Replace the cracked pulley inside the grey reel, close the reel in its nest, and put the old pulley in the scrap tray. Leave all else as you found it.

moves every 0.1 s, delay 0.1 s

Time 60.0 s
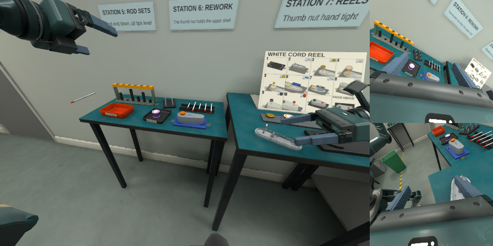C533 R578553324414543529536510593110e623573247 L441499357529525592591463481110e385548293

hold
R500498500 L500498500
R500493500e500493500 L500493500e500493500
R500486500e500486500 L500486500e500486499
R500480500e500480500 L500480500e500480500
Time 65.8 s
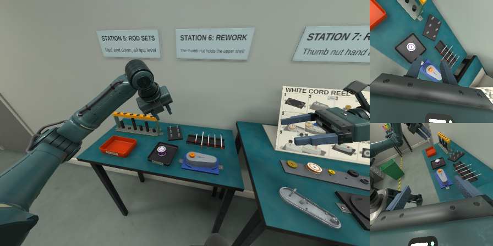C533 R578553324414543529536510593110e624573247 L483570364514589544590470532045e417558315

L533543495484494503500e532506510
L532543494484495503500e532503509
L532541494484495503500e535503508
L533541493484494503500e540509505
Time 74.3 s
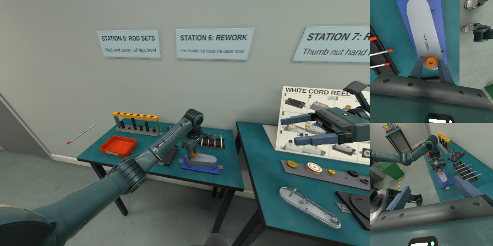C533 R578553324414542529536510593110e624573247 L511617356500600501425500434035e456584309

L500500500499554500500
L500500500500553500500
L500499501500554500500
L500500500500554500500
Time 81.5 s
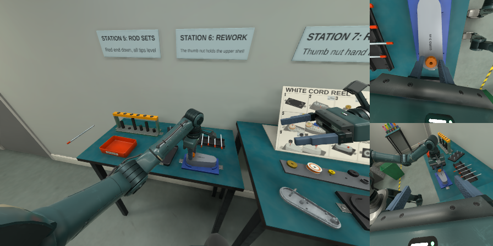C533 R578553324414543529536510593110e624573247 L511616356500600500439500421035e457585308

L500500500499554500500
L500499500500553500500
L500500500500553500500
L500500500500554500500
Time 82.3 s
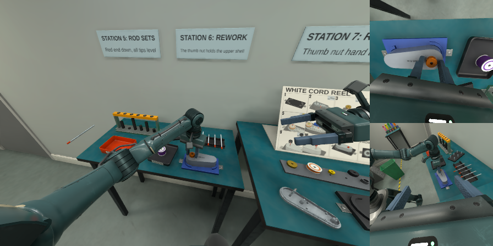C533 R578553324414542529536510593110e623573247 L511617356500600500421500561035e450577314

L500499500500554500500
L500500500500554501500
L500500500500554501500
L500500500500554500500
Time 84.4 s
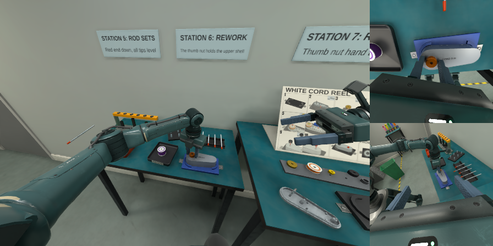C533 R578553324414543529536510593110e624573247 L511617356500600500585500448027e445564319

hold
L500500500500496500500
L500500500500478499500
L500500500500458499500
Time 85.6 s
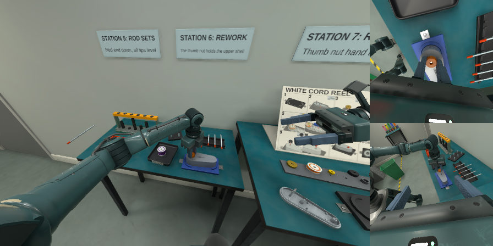C533 R578553324414543529536510593110e624573247 L510616356499600500552500585025e447571317

L500500500500446499500
L500500500500446499500
L500500500500446500500
L500500500500446500500
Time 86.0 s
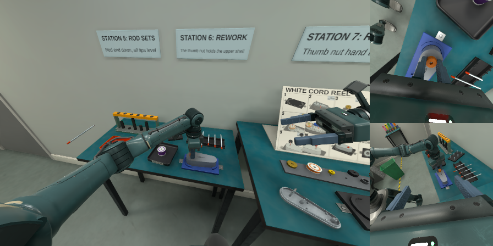C533 R578553324414543529536510593110e624573247 L510616356500600500476500597025e449574315

L500500500500446499500
L500500500500447499500
L500500500500446500500e505507496
L500500501500446500500
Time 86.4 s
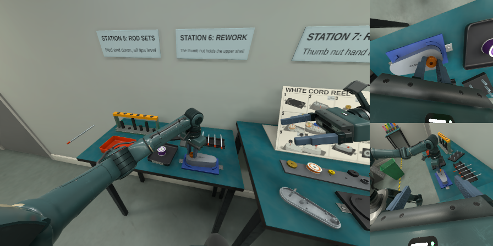C533 R578553324414543529536510593110e624573247 L511616355500600500415500552025e451578313

L500500501500446500500
L500501500500446500500
L500501500501447500500
L499501500501446500500
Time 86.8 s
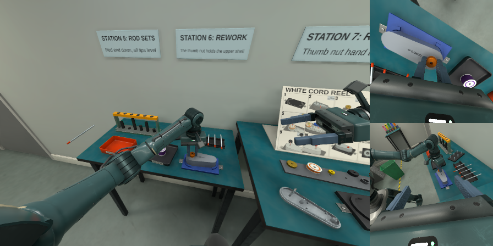C533 R578553324414543529536510593110e624573247 L511616356500600500403500477025e454582311

L499500500500446500500
L499500500500446500500e509507494
L500500500500446501500
L499500500500446500500
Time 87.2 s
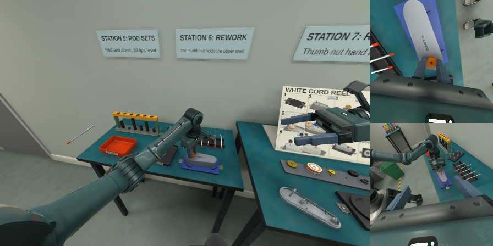C533 R578553324414543529536511593110e623573247 L511616356501600500448501415025e458586308

L499500500500446500500
L499501500500450500500
L499501500500468501500
L499501500500488501500
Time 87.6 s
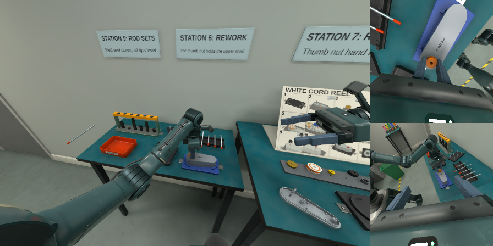C533 R578553324414542529536510593110e623573247 L511616356501600501518501402025e463589304

hold
hold
L499501499500500500510
hold
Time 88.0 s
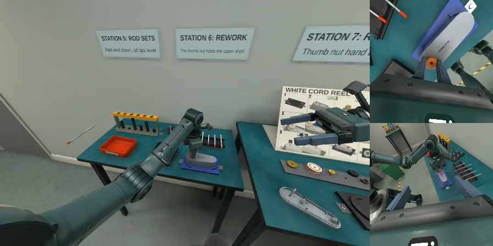C533 R578553324414542529536510593110e623573247 L511616356500600501523501403025e463589304

hold
hold
L501499501500505500500
L501499501500523501500e493494507
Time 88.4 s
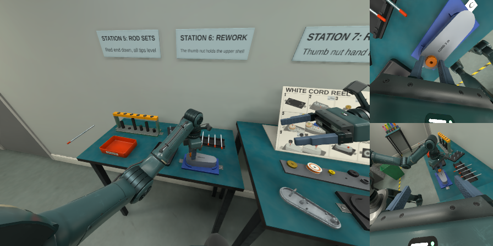C533 R578553324414543529536511593110e624573247 L510616356500600500523500403035e463589304

L500500500500542501500
L499500500500551500500
L500500500499553500500
L501499500499554500500
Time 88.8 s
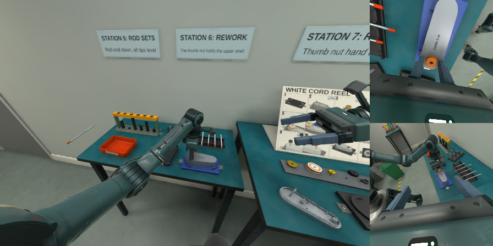C533 R578553324414543529536510593110e624573247 L510616356500600500464500407035e458586308

L500499500500554500500
L500500500500554500500e488490508
L500500500500553500500
L500500500500553500500
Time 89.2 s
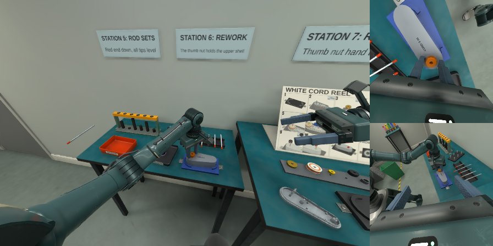C533 R578553324414543529536510593110e624573247 L511616356500600500409500460035e454582311

L500500500500554500500
L500500501500554501500
L500499500500554501500
L500500500500554500500
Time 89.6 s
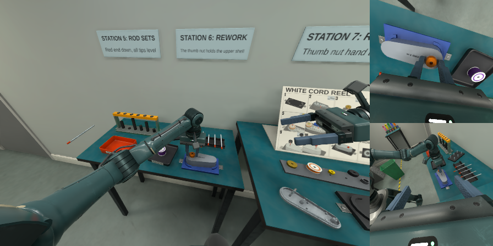C533 R578553324414543529536510593110e624573247 L511616356499600500407499536035e451578314

L500500500500553500500
L500500500500554500500
L500499500500554500500e494488506
L500500500500553501500
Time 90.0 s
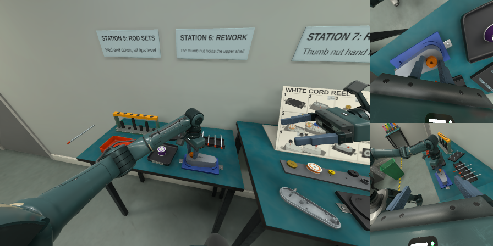C533 R578553324414542529536511593110e624573247 L510616356500600500460500591035e448574316

L500500500500554501500
L500500500500554500500
L500499501500554500500
L500500500500554501500
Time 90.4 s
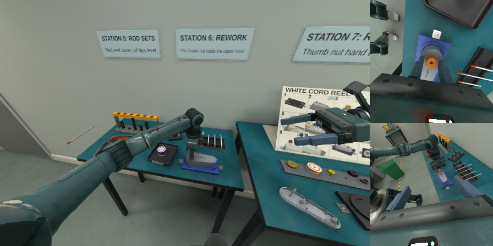C533 R578553324414542529536510593110e624573247 L510616356500600500536500593035e447570317

L500500500500554500500
L500500500500554500500
L500500500500554500500
L500499500500553500500
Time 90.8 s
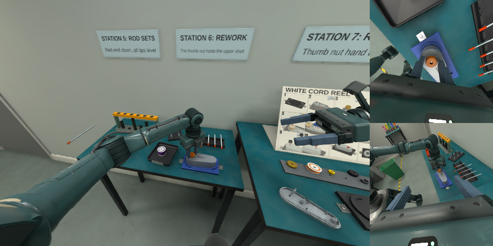C533 R578553324414543529536510593110e624573247 L511616356500600500591500541035e446568318

L500500500500553501500
L500500500501554501500
L501500500500551500500
L500500500500532500500
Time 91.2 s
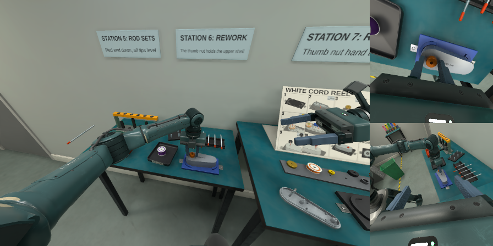C533 R578553324414543529536510593110e624573247 L511616356500600501594501465035e445565319

L500500500500512500500
hold
hold
L500500500500500500465
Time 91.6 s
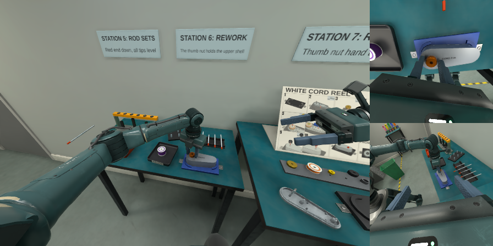C533 R578553324414543529536510593110e624573247 L511616356500600500585500447035e445565319

hold
hold
hold
L500500500500496500500e499497501
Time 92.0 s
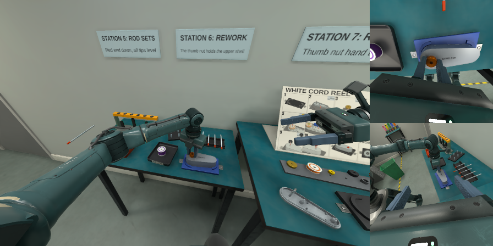C533 R578553324414543529536510593110e624573247 L511616356500600500585500447025e445565319

L500500500500478500500
L500500500500458500500
L500500500500449499500
L500500500500447499500
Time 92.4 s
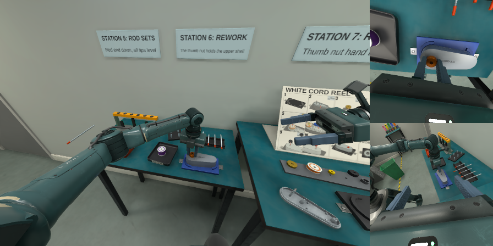C533 R578553324414543529536510593110e624573247 L511616356500600500599501485025e445566319

L500501500500446500500
L500501500500446500500
L500501500500446499500
L500501500500446499500
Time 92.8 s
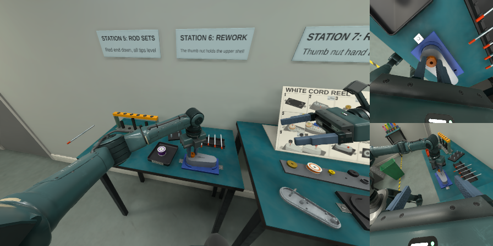C533 R578553324414542529536510593110e624573247 L510616356499600500581500559025e446569318

L500501500500446499500e502505498
L500501500500446499500
L500501500500446499500
L500501500500446500500
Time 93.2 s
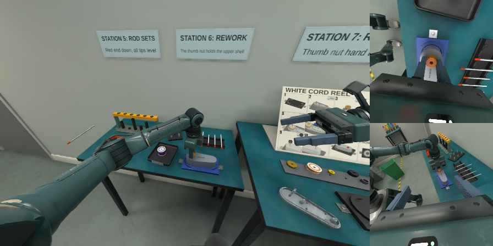C533 R578553324414542529536510593110e624573247 L510616356500600500515500599025e447572317

L500501501500446500500
L500501501500446499500
L500501500501446499500
L500501500501447500500
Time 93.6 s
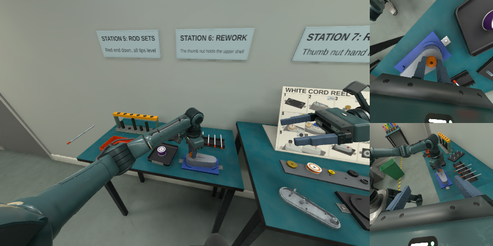C533 R578553324414543529536510593110e624573247 L510616356500600500441500580025e450576315

L500502500500447500500
L500502500500446500500e505508496
L500502500500446500500
L500502500500446500500
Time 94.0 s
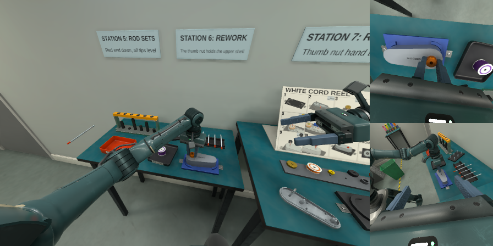C533 R578553324414543529536510593110e624573247 L511616356500600500401500516025e452579313

L500502500500446500500
L500502500500446500500
L500502500500446501500
L500502500500446501500
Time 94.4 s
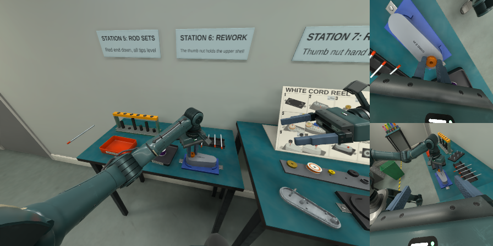C533 R578553324414543529536510593110e624573247 L511616356501600500419500441025e456583310

L499502500500446500500
L499502499500446500500e509508493
L500502499500446500500
L500502500500450500500
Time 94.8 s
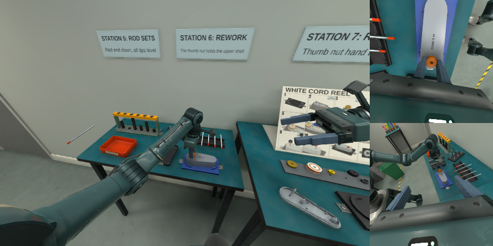C533 R578553324414543529536510593110e624573247 L511616356500600500484500401025e460587307

L500502500500467500500
hold
hold
hold
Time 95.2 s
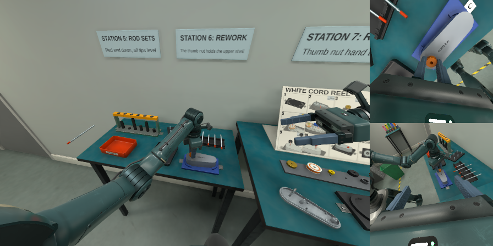C533 R578553324414543529536510593110e624573247 L511616356500600500523500403025e463588305

L500502500500500500510
hold
hold
L500500500500501500500
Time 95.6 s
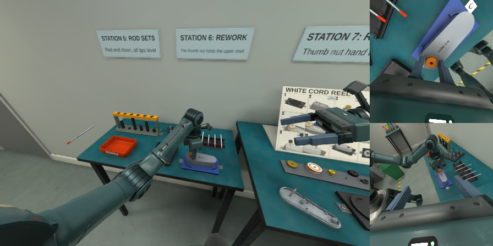C533 R578553324414543529536511593110e624573247 L511616356500600500523500403035e463588305

L499500500500510500500
L499500500500525500500
L500499500500536500500
L501499500500540501500
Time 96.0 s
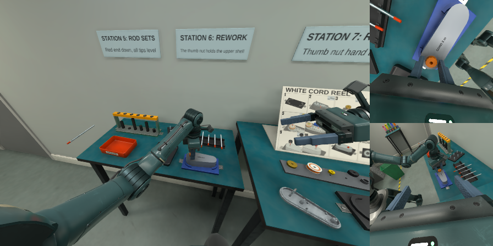C533 R578553324414543529536510593110e624573247 L511616356500600500493500400035e460587306

L500500500500541501500e489492508
L500500500500541500500
L500499500500532500500
L501500500500516500500
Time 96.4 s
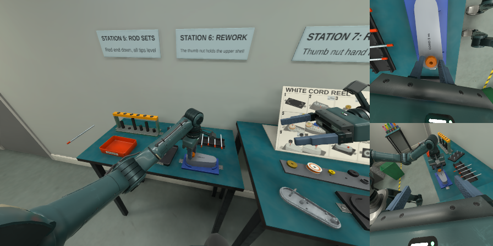C533 R578553324414543529536510593110e624573247 L511616356500600500441500419035e457584309

L500500500
hold
hold
R500500500500500500468 L500500500500500500465
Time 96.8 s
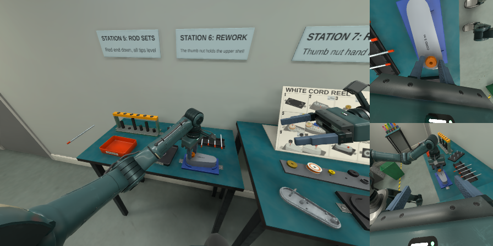C533 R578553324414543529536510593110e624573247 L511616356500600500438500421035e457584309

hold
hold
hold
hold
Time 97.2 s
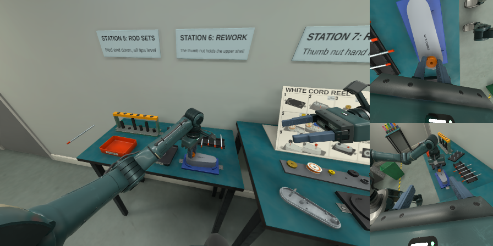C533 R578553324414543529536510593078e624573247 L511616356500600500438500422025e456584309

hold
R497504502500500498500 L500500500500488500500
R492512506499499494500 L500500500500468499500
R486521511499497489500 L500500500500454499500
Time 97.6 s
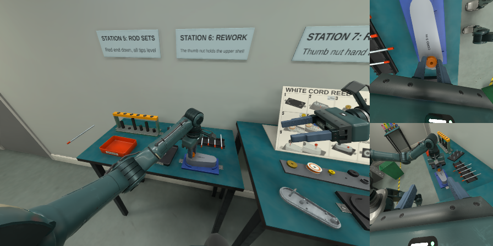C533 R576555325416546528536510593078e623573248 L511616356500600500456500410025e458585308

R481529515499496485500 L500500500500450500500
R479533518498496483500 L500500500500449500500e511505494
R478534519498496482500 L500500500500449500500
R479534519498495482500 L500500500500460500500e506503496
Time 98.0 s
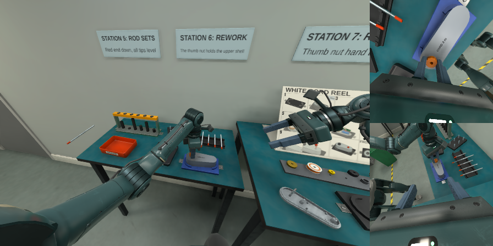C533 R568568332427565522532504595078e619572257 L511616356500600500527500404025e463588305

R479535520498495481500 L500500500500479500500
R480533521497495482500
R481532521497494482500
R483529519497495484500
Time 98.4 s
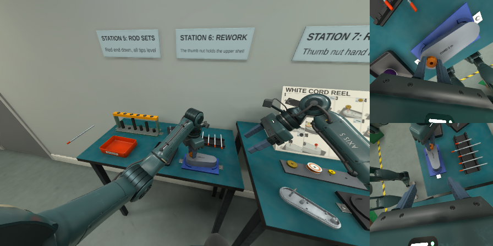C533 R559583341446583513524501597078e611570270 L511616356500600500545500411025e463588305

R486524515498496487500
R491515510499497492500
R497506504
R500501501500500499500
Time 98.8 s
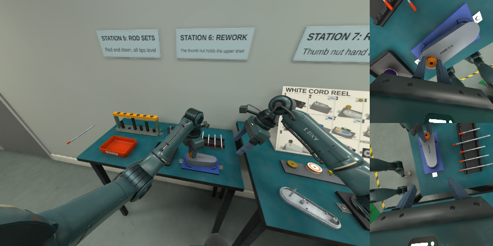C533 R555590346456590509520500598078e605568276 L511616356500600500545500410025e463588305

hold
hold
L500499500
L499498500
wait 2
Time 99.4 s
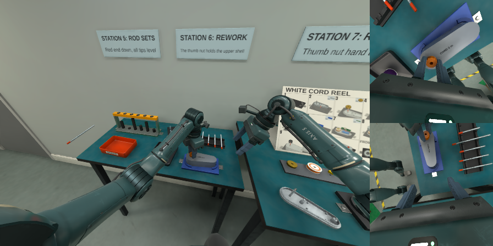C533 R556590346457590509520500598078e605568276 L511615356500600500544500410025e463588305

hold
L499501500
L499502500
hold
hold
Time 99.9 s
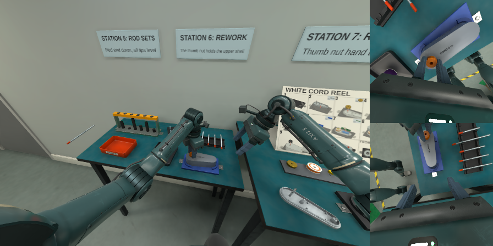C533 R556590346457590509520500598078e605568276 L510616356500600500544500410025e463588305

hold
L500501500500500500510
Le497498502
L500500500
hold
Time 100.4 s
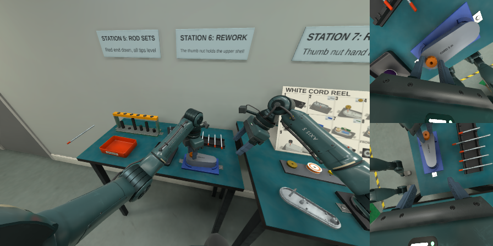C533 R556590346457590509520500598078e605568276 L510616356500600500544500410035e462588305

L500500500500512500500
L500500500500533500500
L500499500500548501500
L500499500500554501500
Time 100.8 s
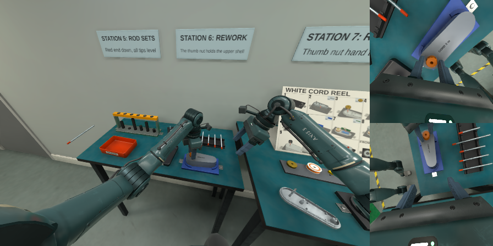C533 R556590346457590509520500598078e605568276 L510616356500600500505500400035e460587307

L500500500500554500500
L500500501500554500500
L500500500500554500500e488490509
L500500500500555500500
